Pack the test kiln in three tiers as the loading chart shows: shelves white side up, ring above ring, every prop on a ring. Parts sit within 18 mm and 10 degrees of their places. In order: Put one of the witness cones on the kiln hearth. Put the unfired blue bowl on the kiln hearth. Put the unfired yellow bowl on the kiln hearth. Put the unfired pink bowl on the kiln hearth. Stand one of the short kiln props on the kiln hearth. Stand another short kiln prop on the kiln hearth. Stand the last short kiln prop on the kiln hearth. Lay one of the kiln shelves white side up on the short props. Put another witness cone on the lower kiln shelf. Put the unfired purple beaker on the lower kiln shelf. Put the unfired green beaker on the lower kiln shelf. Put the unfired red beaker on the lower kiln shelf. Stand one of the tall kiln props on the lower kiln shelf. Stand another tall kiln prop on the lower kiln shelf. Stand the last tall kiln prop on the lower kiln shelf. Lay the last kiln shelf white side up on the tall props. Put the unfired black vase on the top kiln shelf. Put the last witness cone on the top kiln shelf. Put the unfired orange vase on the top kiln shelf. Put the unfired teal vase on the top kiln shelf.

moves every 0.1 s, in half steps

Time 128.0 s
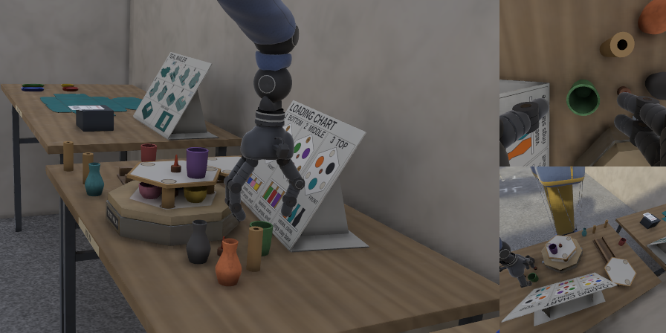C515 R516606559500600500405500469081t500448677i515551678m485551678e470465476

R502544499t500512500i500488500
R500538500t500512500i500488500m500488500e507520514
R497526499t500512500i500488500m500488500
R496514502t500512500i500488500m500488500
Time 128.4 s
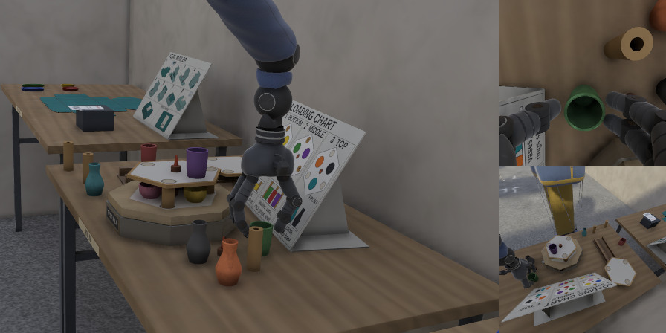C515 R517614558500600500405500469050t500463677i515535678m485536678e471468479

R496506502t500501500i500499500m500499500
R498500501t500504499i500496499m500496499
R498498501t500509498i500493499m500492498
Rt500514497i500489498m500488498
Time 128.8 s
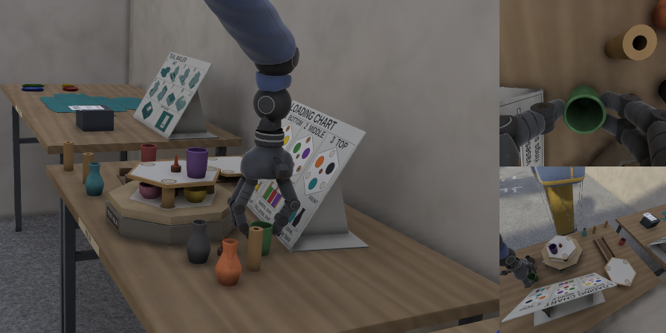C515 R517615558500600500405500469039t500469676i515530678m485531678e471469479

Rm500490498
Rt500511497i500492498m500490498
hold
Rt500511497
R498494501
R498470501
R496444506
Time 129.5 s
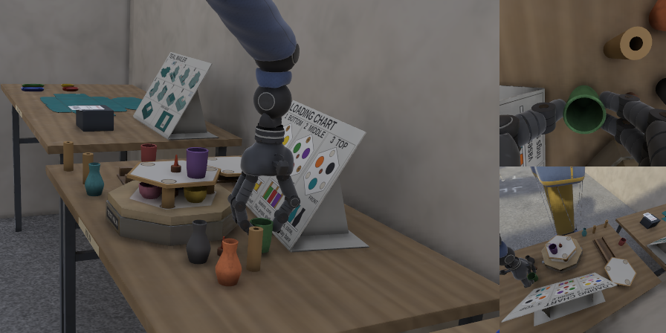C515 R517611558500600500405500469038t500469676i515529678m485531678e471468478

R491422522
R483414542e503464510
R478416563e509462527
R472420574e513462538
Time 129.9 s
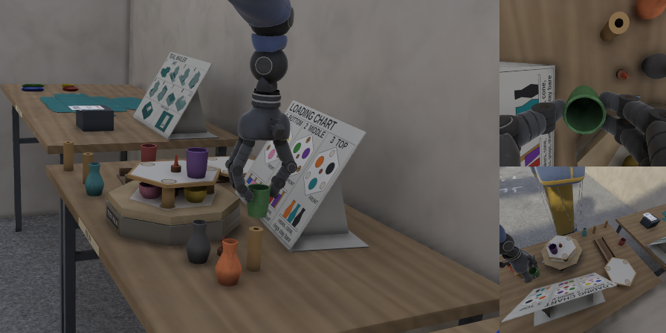C515 R513595568501600500405501469038t500469676i515529678m485531678e471460479

R465430578e514468546
R463434581
R455438581
R453442580
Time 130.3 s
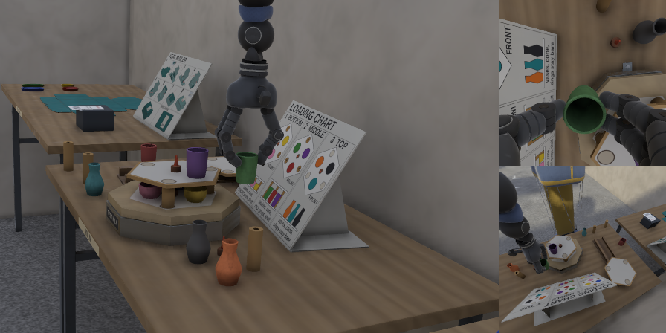C515 R505581584501600500405500469038t500469676i515529678m485531678e473454488

R447444578e513474552
R441446579e512476550
R432450574e510476551
R425460569e509486545
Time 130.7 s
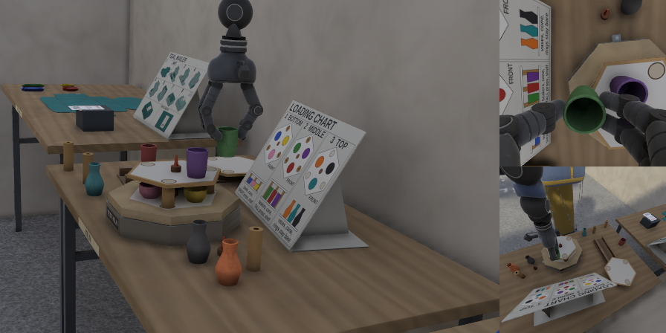C515 R493571600501600500405501469038t500469676i515529678m485531678e476448499

R417468562e508488543
R411480554e507492541
R406498545e508502538
R412520533e510518533
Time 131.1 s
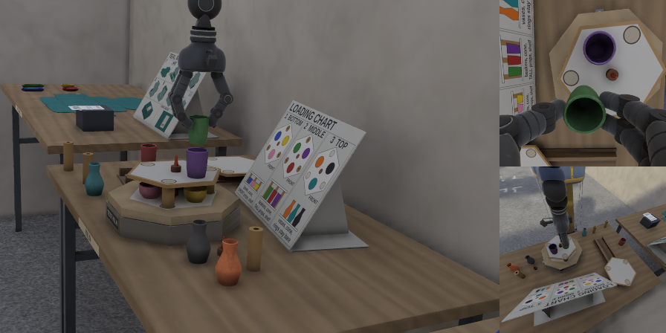C515 R474569611501600500405501469038t500469676i515529678m485531678e477445509

R430540522e511530526
R456552511e509538522
R480550505e507536510
R492540502e504530504
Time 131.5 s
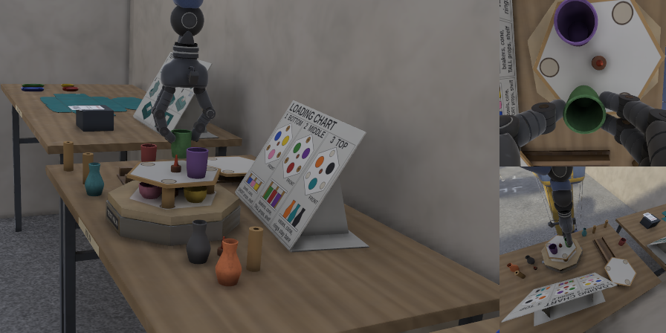C515 R467580613500600500405500469038t500469676i515529678m485531678e479451514

R496522500
hold
hold
R498496501
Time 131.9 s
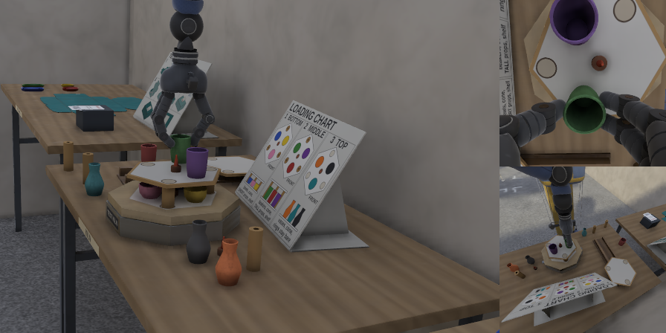C515 R467582613500600500405500469038t500469676i515529678m485531678e479453515

hold
hold
R498498501
R498498501
R498498501
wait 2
R498498501
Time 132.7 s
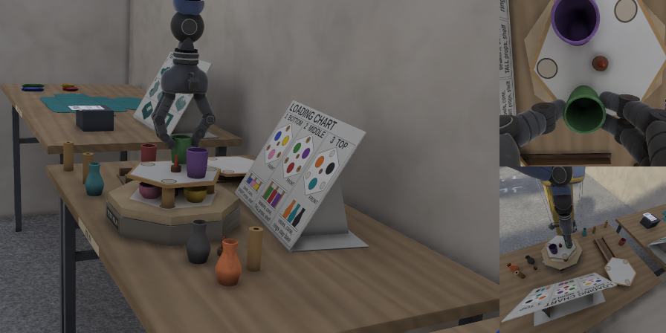C515 R467582613500600500405500469038t500469676i515529678m485531678e479454515

R498502501
R496506502
R496508502
R498506501
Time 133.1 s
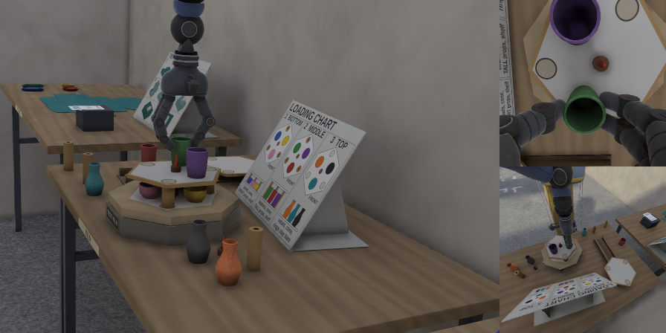C515 R467584613500600500405500469038t500469676i515529678m485531678e480455515

R498506501
R496496500
hold
R498498501
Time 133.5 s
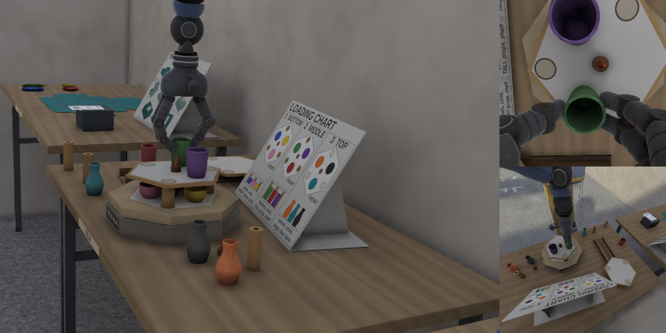C515 R467584613500600500405500469038t500469676i515529678m485531678e480455515

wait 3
Rt500508498i500495499m500493498
Rt500502500i500498500m500498500
Rt500499500i500501500m500501500
Rt500498500i500502500m500502500
Rt500497500i500504500m500503500
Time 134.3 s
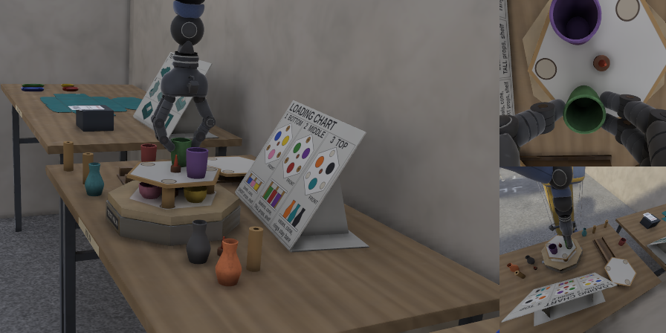C515 R467584613500600500405500469042t500467676i515531678m485532678e480455515

Rt500496500i500505500m500504500
Rt500487500i500513500m500512500
Rt500480500i500519500m500519500
hold
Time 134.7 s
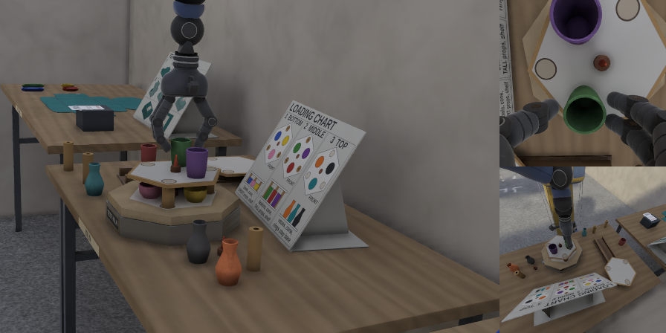C515 R467584613500600500405500469065t500455677i515543678m485543678e480455515

Ri500510500
hold
R498492501i500502500
R498468501
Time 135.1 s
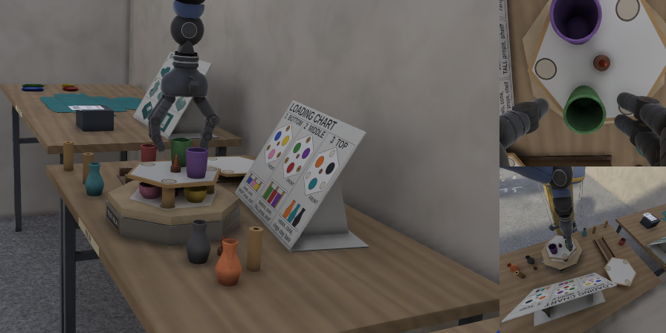C515 R467584613500600500405500469084t500446676i515552678m485553678e480455515

R496442504
R491428518
R485430537e497460521
R474446569500502500500e501468560
